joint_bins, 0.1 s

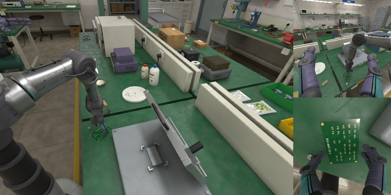R joints 99 6 6 93 135 9 -39, 312 -186 32, 0 0 -100, -21 -98 0, 65, tips 0 -38 97, 8 39 98, -8 38 97. L joints 145 76 56 128 -7 -26 24, 286 99 494, 30 -95 -7, -95 -29 -9, 83, tips 0 50 96, 8 -49 97, -8 -49 97. Torso joints 406. Camera -71 -609 657, 72 32 -62, 44 -90 4

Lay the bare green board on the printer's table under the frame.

120 129 130 119 127 130 128 224 128 128 128 128 129 128 128 128 128 128 128 128 128 128 128 128 255 128 128 128 128 128 128 128 128 128 128
